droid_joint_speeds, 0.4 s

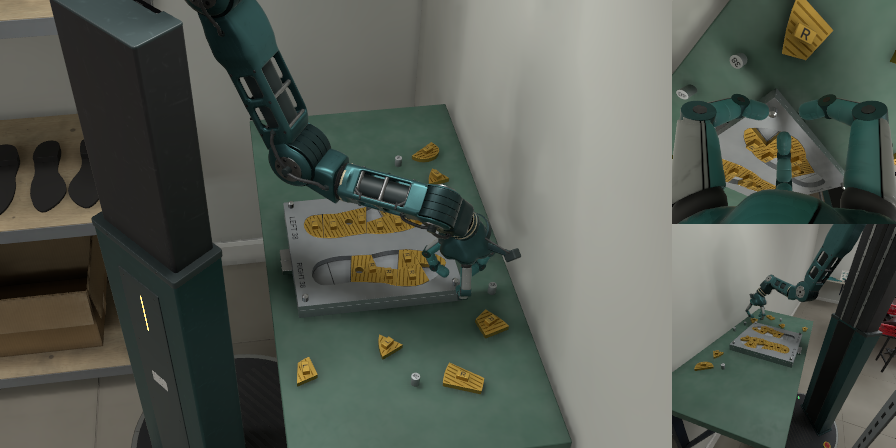R joints 73 17 76 35 -74 119, 265 -395 64, 1 2 -100, -96 26 0, 39, tips 0 -28 136, 24 14 137, -24 14 137. Torso joints 844. Base. Camera -733 -1008 1339, 52 49 -70, 68 -73 0

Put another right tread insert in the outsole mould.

[0.03, 0.44, -0.86, -0.20, 0.76, 0.46, 0.74, 0.000, 0.000, 0.000, 0.000, 0.000, 0.000, 0.000, 0.000, 0.000, 0.000, 0.000, 0.000, 0.000]
